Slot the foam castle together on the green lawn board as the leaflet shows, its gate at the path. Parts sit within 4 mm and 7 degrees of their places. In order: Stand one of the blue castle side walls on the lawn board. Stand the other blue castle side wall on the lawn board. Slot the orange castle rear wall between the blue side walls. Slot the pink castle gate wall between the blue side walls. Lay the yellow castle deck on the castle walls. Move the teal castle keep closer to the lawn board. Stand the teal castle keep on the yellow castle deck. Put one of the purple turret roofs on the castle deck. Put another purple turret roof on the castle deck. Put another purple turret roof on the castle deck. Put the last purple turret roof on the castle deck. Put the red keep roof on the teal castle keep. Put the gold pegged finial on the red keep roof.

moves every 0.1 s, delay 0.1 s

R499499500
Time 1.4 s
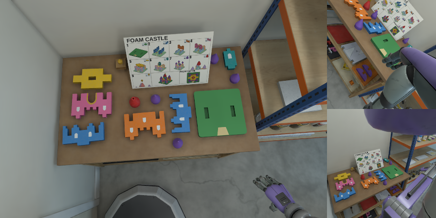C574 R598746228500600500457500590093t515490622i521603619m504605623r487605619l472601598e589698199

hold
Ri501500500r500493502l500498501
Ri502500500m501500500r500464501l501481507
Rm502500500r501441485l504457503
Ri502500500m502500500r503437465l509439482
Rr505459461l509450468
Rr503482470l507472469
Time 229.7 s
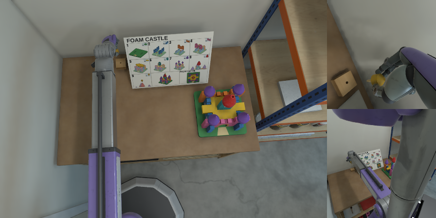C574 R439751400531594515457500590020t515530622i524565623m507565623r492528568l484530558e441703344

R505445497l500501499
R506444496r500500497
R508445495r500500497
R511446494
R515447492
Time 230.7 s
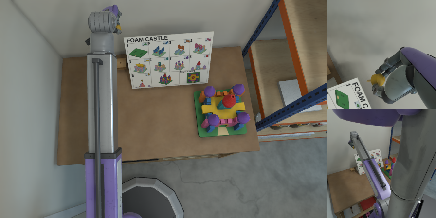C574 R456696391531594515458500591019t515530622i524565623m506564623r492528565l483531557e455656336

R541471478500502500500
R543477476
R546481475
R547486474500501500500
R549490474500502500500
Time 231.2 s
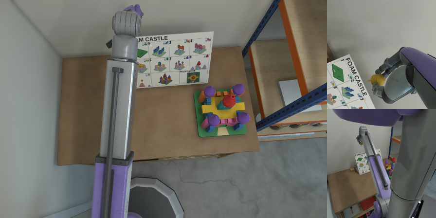C574 R480684378531594514460499592019t515530622i524565623m506564623r492528565l483531557e475646323

R548494474
R548497474499501499500
R548499474499502499500
R548501474
R548503474500501500500
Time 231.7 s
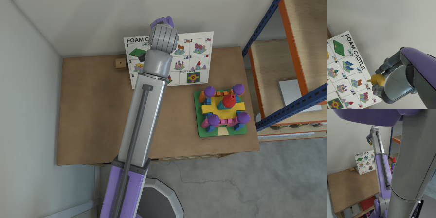C574 R507683363532594513462500593019t515530622i524565623m506564623r492528565l483531557e497645310

R547505474500501500500
R547507474500502500500
R547509474
R547510474499501499500
R546512475499502499500
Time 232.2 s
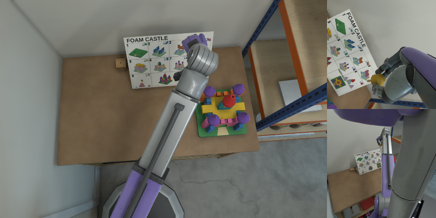C574 R532688349532594513464500593019t515530622i524565623m506564623r492528565l483531557e518649298

R546513475
R546515475500501500500
R545516475500501500500
R545519475
R542522477500502499500
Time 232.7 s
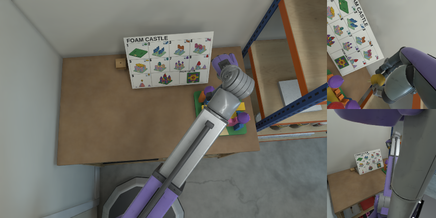C574 R558697335532594512466499594019t515530622i524565623m506564623r492528565l483531557e539657286

R538524479
R530527483
R520529488499501500500
R510529494
R503525497
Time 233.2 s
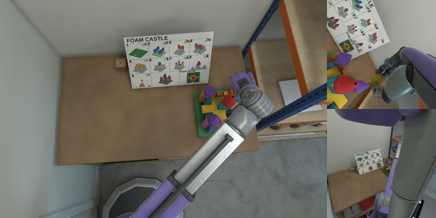C574 R572712327532594511468500595019t515530622i524565623m506564623r492528565l483531557e551670279

R500517499
R499507500
hold
hold
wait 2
R498500500
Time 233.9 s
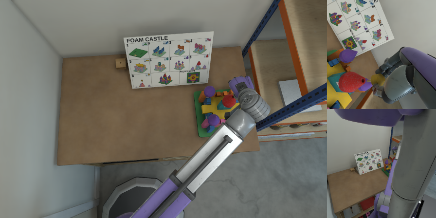C574 R572717327532594511468500595019t515530622i524565623m506564623r492528565l483531557e551674279

hold
hold
hold
R499503499501500500500
R499507498
R499508499
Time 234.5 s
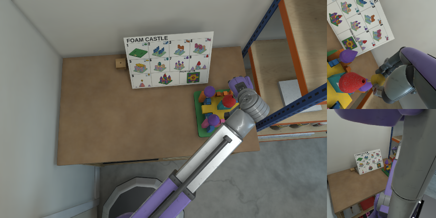C574 R572718327532594511468499595019t515530622i524565623m506564623r492528565l483531557e550676279

R499506500
R499504500
R499504499
R499504499
R499503500
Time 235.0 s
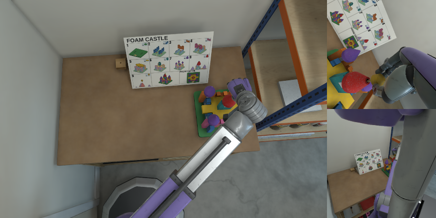C574 R572722327532594511468499595019t515530622i524565623m506564623r492528565l483531557e550679278

R499501500
hold
hold
R499503500
R499507500
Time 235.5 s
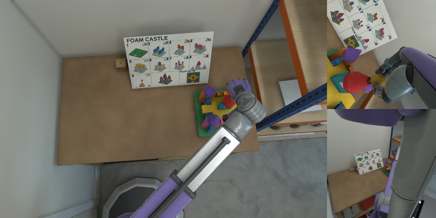C574 R572723327532594511468499595019t515530622i524565623m506564623r492528565l483531557e550680279

R499508500
R500506500
R500503500
R499501500
hold
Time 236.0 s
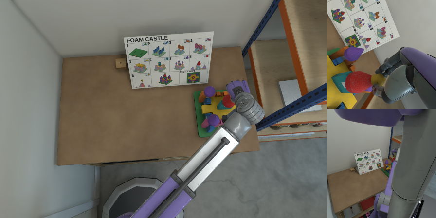C574 R572726327532594512468499595019t515530622i524565623m506564623r492528565l483531557e550682279

hold
Rt500509497i499495499m500496498
Rt500503499i500498499m500499499r500500499
R499499499t500499500i500501500m500501500r500500501
Rr499500500
R500499500t501499500i500501500m500501500r500500499
Ri500501500m500501500r500500499
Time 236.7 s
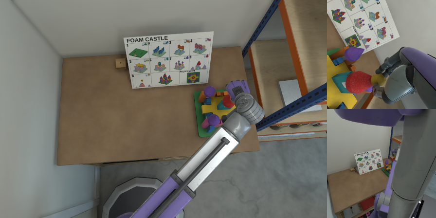C574 R572726327532594512468499595022t514529622i524566623m506566623r492528565l483531557e550682279

Rt500497500i500503500m500503500
Rt500493500i500507500m500506500r500500503l500500503
Rm500506500r500500505l499500505
Rr499502508l500499507
Rm500502500r499501506l500501508
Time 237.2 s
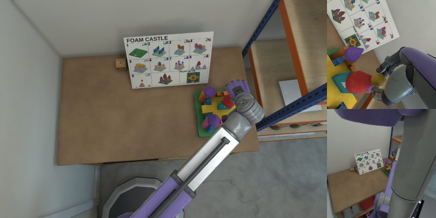C574 R572726327532594512468499595035t515522622i524573623m506572623r492528569l483531560e550682279

Rr499502507l500502507
Rr499502505
Rr500501503l500501505
R499498499r500501502
Rl500500502
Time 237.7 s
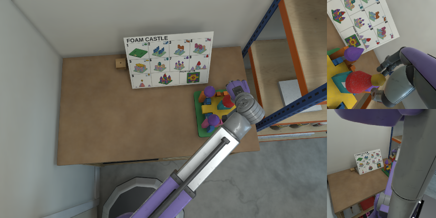C574 R572726327532594512468499595037t515521622i524573623m506573623r491531578l482532569e550682279

hold
hold
R499490500t500496500i500504500m500504500
R499480500t500493500i500507500m500508500
R499472499t500490500i500510500m500510500
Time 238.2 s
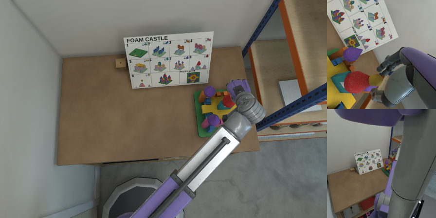C574 R572722327532594512468499595043t515519622i524577623m506577623r491531579l482532570e550679279

R497467498t500489500i500511500m500511500
R493464492t500488500i500511500m500511500
R487465484t500488500i500511499m500512500
R480471475t500489500i500510498m500511500
R475480470
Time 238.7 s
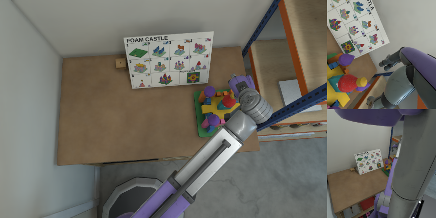C574 R567704321532594512468499595077t515502622i524593622m506594623r491531579l482532570e545664273

R475489470500500500500
R477494472
R480497475
R484498480
R491499489
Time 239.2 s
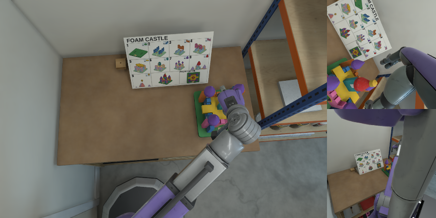C574 R555701307533594512468499595084t515498622i524597621m506597623r491531579l482532570e534662259

hold
hold
hold
hold
hold
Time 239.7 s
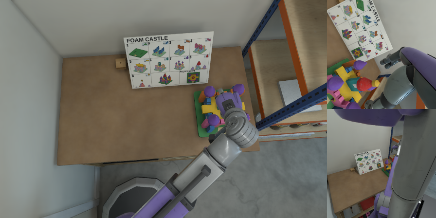C574 R555701306532594512468499595084t515498622i524597621m506597623r491531579l482532570e533662259

hold
hold
hold
hold
hold
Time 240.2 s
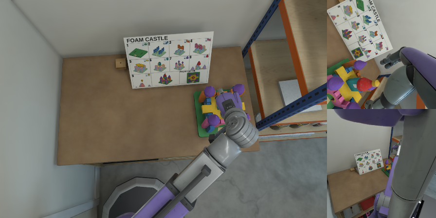C574 R555701306532594512468499595084t515498622i524597621m506597623r491531579l482532570e533662259

done
